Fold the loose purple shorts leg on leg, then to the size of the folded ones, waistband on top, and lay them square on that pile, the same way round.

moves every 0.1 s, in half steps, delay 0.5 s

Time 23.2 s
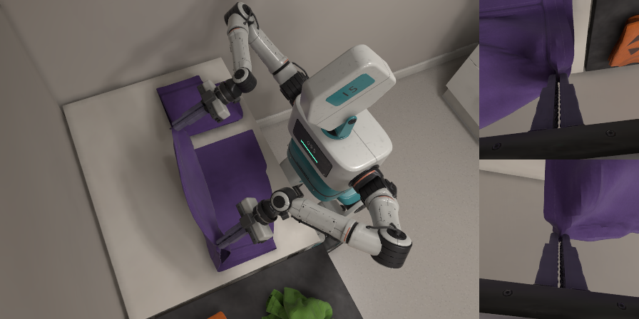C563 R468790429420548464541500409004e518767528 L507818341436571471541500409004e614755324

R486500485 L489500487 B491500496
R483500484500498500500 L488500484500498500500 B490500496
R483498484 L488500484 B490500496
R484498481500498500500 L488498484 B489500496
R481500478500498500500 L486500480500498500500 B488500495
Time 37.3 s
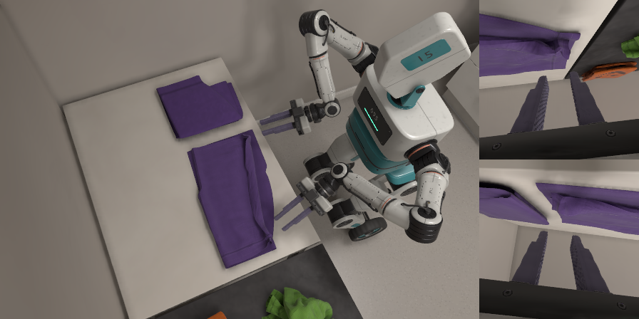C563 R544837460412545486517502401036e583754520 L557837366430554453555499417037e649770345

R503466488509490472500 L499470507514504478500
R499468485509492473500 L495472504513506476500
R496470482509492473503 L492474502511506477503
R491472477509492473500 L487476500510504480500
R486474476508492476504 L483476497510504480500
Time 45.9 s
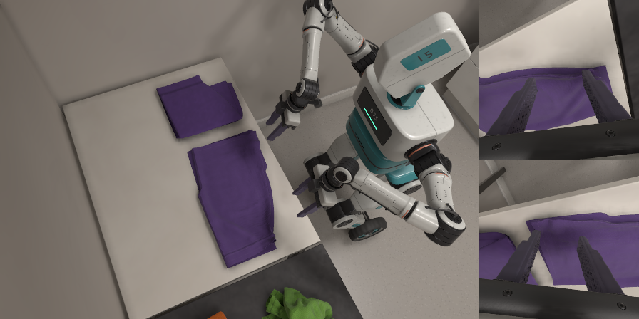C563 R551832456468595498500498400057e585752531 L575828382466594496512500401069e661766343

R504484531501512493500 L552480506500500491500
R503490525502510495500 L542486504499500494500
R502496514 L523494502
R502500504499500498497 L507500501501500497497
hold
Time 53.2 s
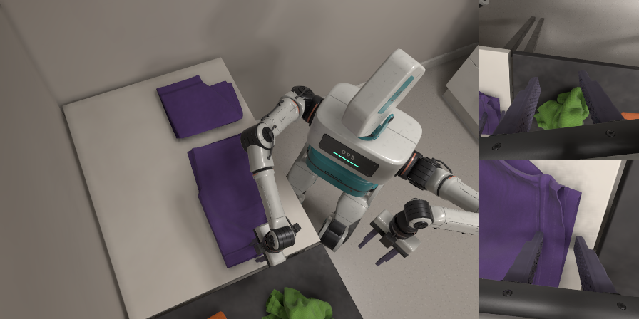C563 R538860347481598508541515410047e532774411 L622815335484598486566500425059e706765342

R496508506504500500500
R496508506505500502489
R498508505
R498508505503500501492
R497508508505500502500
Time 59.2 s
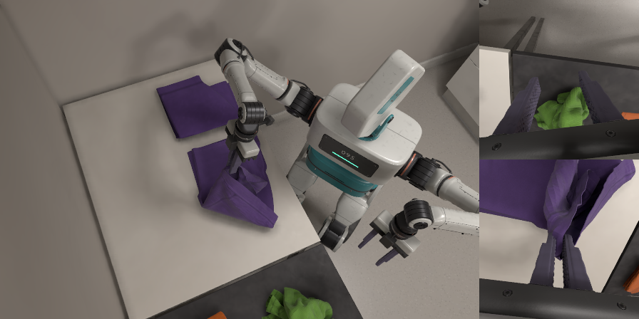C563 R514805401483597482542491410011e511763483 L622815335484598486566500425059e706765342

R499498503
hold
hold
R500500500498500501500
hold
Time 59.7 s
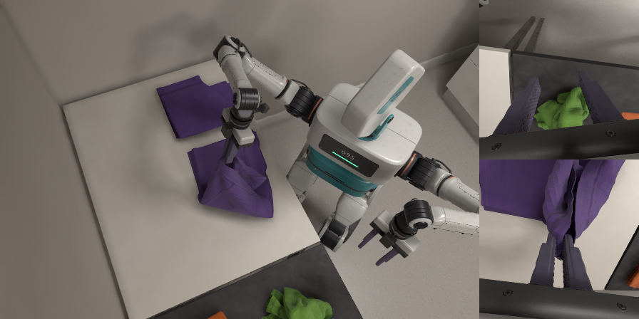C563 R510802408483596480541488410011e510768490 L622815335485598486566500425059e706765342

hold
hold
hold
hold
hold
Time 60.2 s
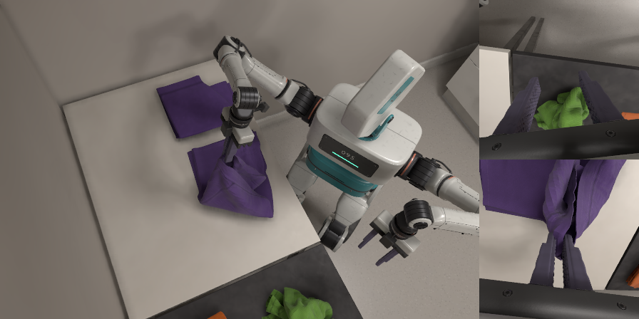C563 R510802408483596479541488410011e510768490 L622815335485598486566500425059e706765342

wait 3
L490500503504502503500
L480502505506504504500
L472502507509504505500
L468502507510504506496
L462504509511506508500
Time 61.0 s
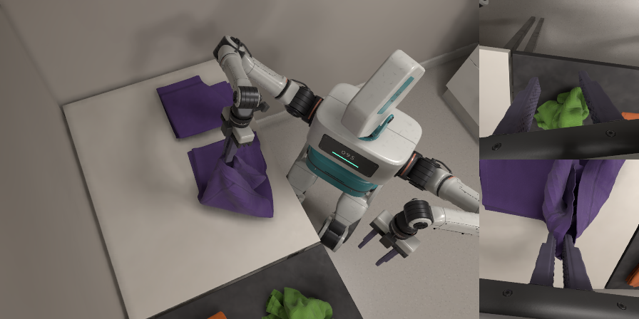C563 R510802408483596479541488410011e510768490 L622815335485598486566500425059e706765342

L459504511513508509494
L454502511514508511500
L451502513514508511500e477502489
L449504513516508510500e474502488
L447504514517508512496e473506486
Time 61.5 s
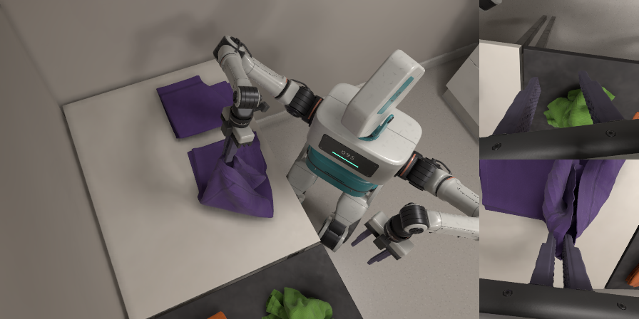C563 R510802408483596479541488410011e510768490 L615815337480598494563508423059e703765341

L446504512518508514500
L446502512517508512497
L446502512517508512500
L447502514517508512500
L449500513517508512500
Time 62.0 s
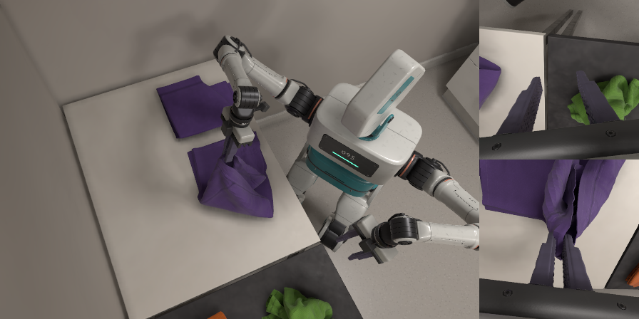C563 R510802408483596479541488410011e510768490 L601816341470595512555527421049e695767336

L451500513516508510496e468514489
L454502511514508511500e469512491
L459502511514508511500
L462500509513506509500
L466500507511504508500
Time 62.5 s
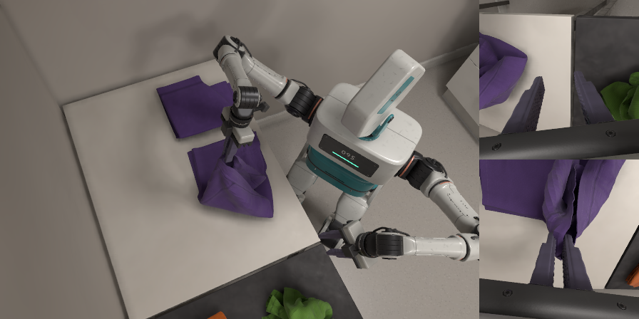C563 R510802408483596479541488410011e510768490 L586817344462588530545545423046e685771332

R500500500 L472500507508504507500
L480500505507504505497
L488500503
hold
L500500500
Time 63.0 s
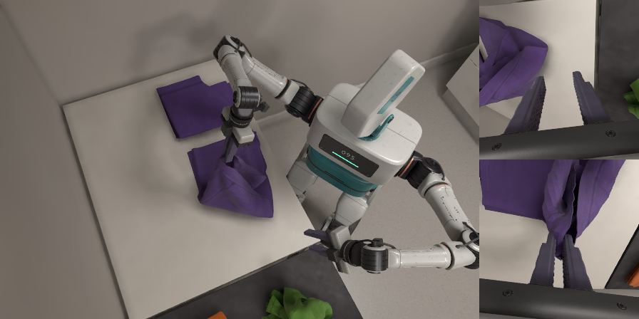C563 R510802408483596479541488410011e510768490 L576817347458580542536558427042e678775329

hold
hold
hold
hold
L502500499
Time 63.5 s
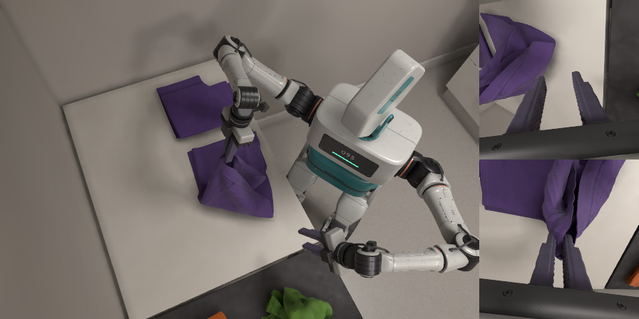C563 R510802408483596479541488410011e510768490 L572817348456577546532562428039e675777328

B500500498
R501500497 L502500499 B500500497
L502500499 B500500496
R502498495 L504500498500498500500 B500500496
R503498492500498500500 L505500497 B500500495
R503500492 L507500497500498500500 B500500493
R503500492500498500500 L507500497 B500500492
R502500490500498500500 L508500494500498500500 B500500491
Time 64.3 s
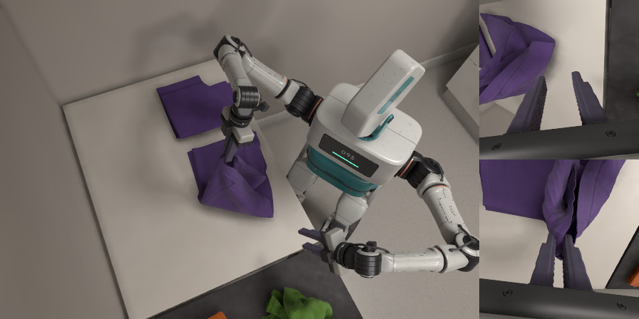C563 R510802409483596479541488410011e510768491 L571817348456577546532562428039e674777328

R503500488500496500500 L510500493500496500500 B500500490
R505500487500496500500 L512500492500496500500 B500500490
R506498484500496500500 L512500492500496500500 B500500489
R505498482500496500500 L514500491500496500500 B500500488
R505500482500496500500 L515500490500496500500e519496502 B500500486
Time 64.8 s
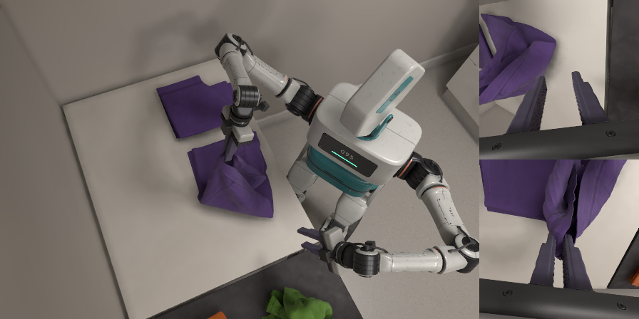C563 R510802410482596479540488409011e511767492 L571817349457577547531562428039e673777327

R506500480500496500500 L517500490500496500500 B500500485
R508500479500496500500 L517498490500494500500 B500500485
R508498476498494501500 L519500489500494500500 B500500485
R508498474498494501500 L521500488500494500500 B500500484
R508500474500494500500 L521500488500494500500 B500500482
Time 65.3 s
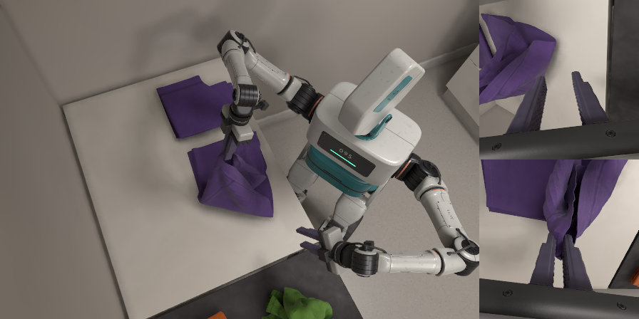C563 R510802411482596480540488409011e513765494 L570817349457577547531562428039e673778325

R508500474500494500500 L522500485500494500500 B500500481
R507500472500492500500 L523500487499494498500 B500500481
R508500470500492500500 L524500486499494498500 B500500481
R509498467500492500500 L525500483500492500500 B500500480
R510498466498492501500 L525500483502492499500 B500500479
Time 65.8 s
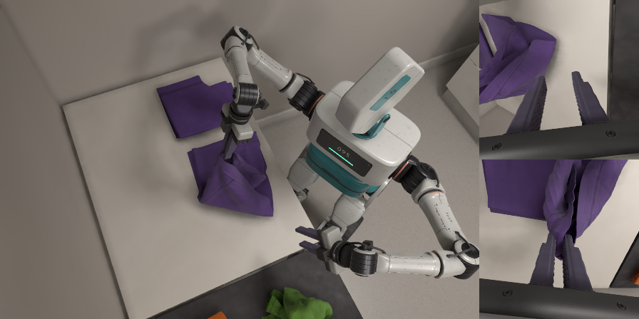C563 R509802411482596480539488409011e516763496 L569817350457577547531562428039e672778323

R510500466498492501500 L527500483500492500500e533500504 B500500479
R509500467500492500500 L528500484500492500500 B500500479
R510500466499492498500 L527500483500492500500 B500500478
R511500464500492500500e504486471 L529502482500492500500 B500500477
R511500464500492500500 L529500482500492500500 B500500477
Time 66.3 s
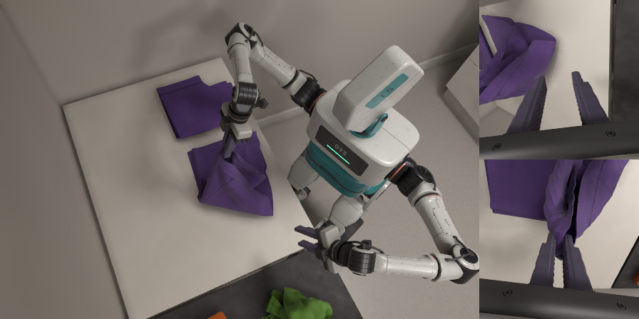C563 R509802412482596480538488408011e520760498 L569817350457577547530562427039e671780319

R511498464498492501500 L531500481500492500500 B500500477
R511498462498490501500 L531500481500492500500 B500500476
R510498460500490500500 L531500481499492498500 B500500476
R510500460500492500500 L530498479499490498500 B500500476
R512500461500490500500 L531500481500490500500 B500500475
